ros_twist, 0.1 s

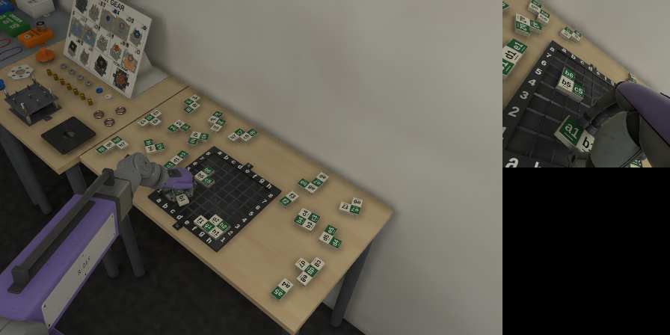R 655 117 854, 3 -3 -100, 90 -43 4, 26, tips 16 24 122, 23 67 122, 6 62 124, -8 29 64, -17 31 56. Base. Camera 17 -455 1907, 59 32 -74, 50 -87 2

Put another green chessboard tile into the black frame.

twist: {linear: {x: -0.004, y: 0.125, z: -0.023}, angular: {x: -0.03, y: 0.00, z: 0.63}}
gripper: {position: 0.011}
thumb: {thumb_x: 0.000, thumb_y: 0.000, thumb_z: 0.000}
index: {index_x: 0.000, index_y: 0.000, index_z: 0.000}
middle: {middle_x: 0.000, middle_y: 0.000, middle_z: 0.000}
ring: {ring_x: 0.000, ring_y: 0.000, ring_z: 0.000}
little: {little_x: 0.000, little_y: 0.000, little_z: 0.000}
cmd_vel: {linear: {x: 0.000, y: 0.000}, angular: {z: 0.00}}
